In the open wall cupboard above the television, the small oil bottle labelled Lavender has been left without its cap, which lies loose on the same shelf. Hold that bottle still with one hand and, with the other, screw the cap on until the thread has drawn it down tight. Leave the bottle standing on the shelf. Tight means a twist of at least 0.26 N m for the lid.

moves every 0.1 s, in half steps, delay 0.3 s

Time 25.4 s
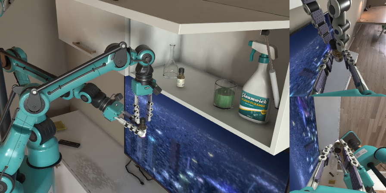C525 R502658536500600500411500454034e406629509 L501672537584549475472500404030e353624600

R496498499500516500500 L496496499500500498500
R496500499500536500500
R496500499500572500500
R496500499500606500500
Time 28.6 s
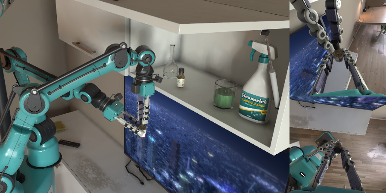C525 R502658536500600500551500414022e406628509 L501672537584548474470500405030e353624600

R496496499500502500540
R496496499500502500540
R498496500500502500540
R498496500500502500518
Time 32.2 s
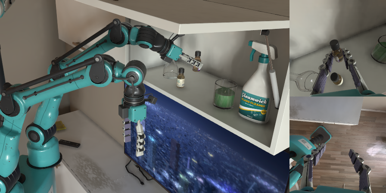C525 R495654482500600500549500413080e395623495 L555611572580548535540500408030e414626576

L496558501
L493558503
L493550503
L496542501
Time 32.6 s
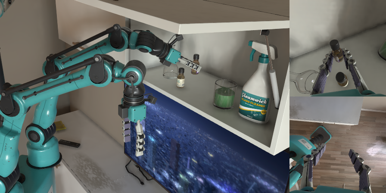C525 R495654481500600500549500413080e395623495 L554618575580548536540500409030e408624579

L498528500
L498518500
hold
hold
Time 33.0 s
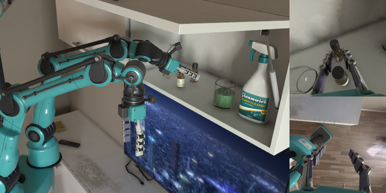C525 R495654482500600500549500413080e395623495 L554627576580548536540500409030e403622580

hold
hold
hold
L498498500
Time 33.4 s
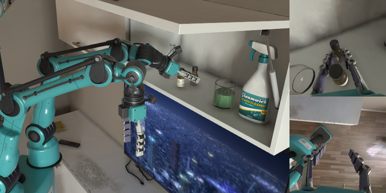C525 R495654481500600500549500413080e395623495 L554629575580548536540500409030e402622580

L498498500500500500526
hold
L496498501
hold
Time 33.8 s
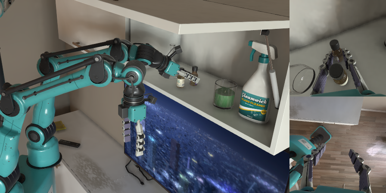C525 R495654481500600500549500413080e395623495 L554629576580548536540500409030e402622580

L494498501
L479494493
L460490485
L434486473
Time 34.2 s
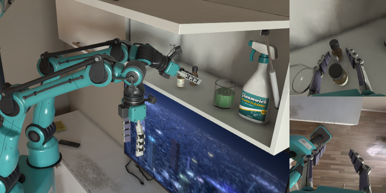C525 R495654481500600500549500413080e395623495 L554630575580548536540500409056e402622580

L414482464
L397478458
L390472454
L386472453
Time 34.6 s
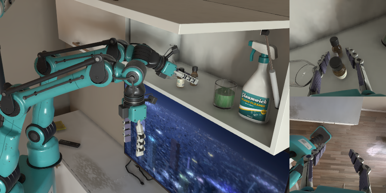C525 R495654481500600500549500413080e395623495 L549629573580548536540500409056e398621581

L390472454
L403474459
L419478467
L447484480
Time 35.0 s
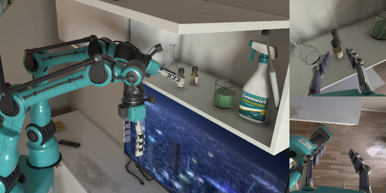C525 R495654481500600500549500413080e395623495 L532625566580548535540500408056e386619584

hold
hold
hold
hold
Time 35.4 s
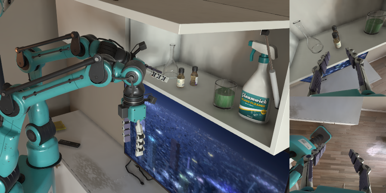C525 R495654481500600500549500413080e396623495 L518622560580548536540500409056e378619588

hold
hold
hold
L496496501
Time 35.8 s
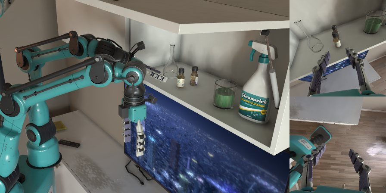C525 R495654481500600500549500413080e396623495 L518622559580548536540500409056e378619588

hold
hold
hold
L496498501
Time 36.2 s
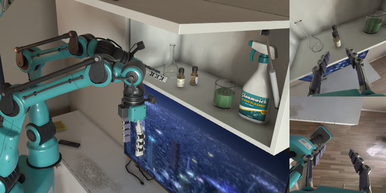C525 R495654481500600500549500413080e395623495 L517622559580548536540500409056e378619588

hold
hold
hold
hold
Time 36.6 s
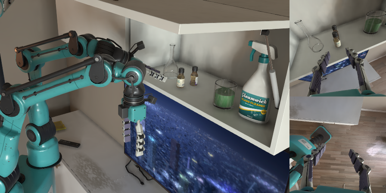C525 R495654481500600500549500413080e396623495 L517622559580548536540500409056e378619588

done
